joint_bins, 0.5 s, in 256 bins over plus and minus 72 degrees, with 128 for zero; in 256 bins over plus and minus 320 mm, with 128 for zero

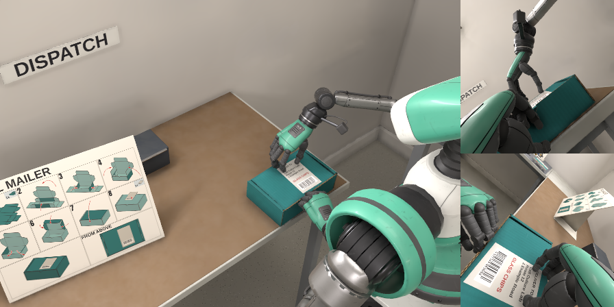R joints 56 41 -61 97 86 -64 -42, 469 -66 90, 5 1 -100, 10 99 2, 43, tips 16 19 125, 21 74 125, -3 80 126, -14 74 122, -28 77 109. L joints 12 34 -76 118 113 58 -90, 350 -38 36, 68 -24 -70, -66 22 -72, 12, tips 15 -21 125, 17 -54 122, 6 -44 74, -10 -40 66, -21 -40 59. Torso joints 328. Base. Camera -209 762 1137, 54 -48 -69, -65 -76 1

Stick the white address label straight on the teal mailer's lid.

129 129 131 128 124 132 130 65 128 128 128 128 128 128 129 126 127 128 128 128 128 128 128 126 129 126 130 125 129 129 100 128 128 128 128 126 127 128 128 128 128 128 128 128 128 128 128 128 128 128
